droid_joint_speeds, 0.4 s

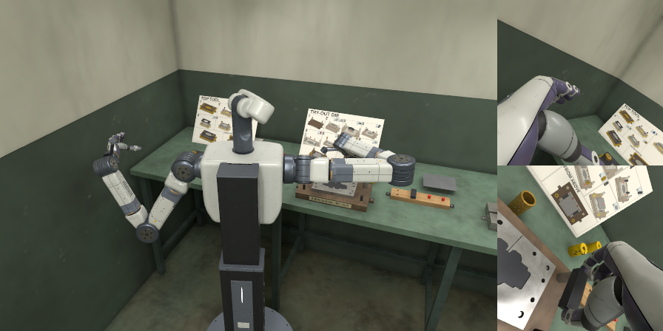R joints 65 98 -70 132 48 -77 52, 403 -486 151, -11 -33 -94, 95 -31 0, 39, tips 15 10 124, 14 82 125, 6 45 63, -10 42 56, -22 42 51. L joints -5 29 95 131 90 -88 49, 269 519 354, 84 -49 -23, -54 -79 -28, 96, tips 15 12 123, 21 -106 124, 4 -106 125, -13 -107 122, -28 -104 102. Torso joints 699. Base. Camera -1170 -144 1075, 86 9 -50, 9 -100 -3

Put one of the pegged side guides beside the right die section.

[-0.23, -0.09, -0.23, -0.04, -0.38, 0.19, 0.30, 0.75, 0.000, 0.000, 0.000, 0.000, 0.000, 0.000, 0.000, 0.000, 0.000, 0.000, 0.000, 0.000, 0.000, 0.000, 0.000, 0.00, 0.00, 0.00, -0.01, 0.00, 0.00, -0.01, 0.00, 0.000, 0.000, 0.000, 0.000, 0.000, 0.000, 0.000, 0.000, 0.000, 0.000, 0.000, 0.000, 0.000, 0.000, 0.000, 0.000, 0.000, 0.000, 0.000]
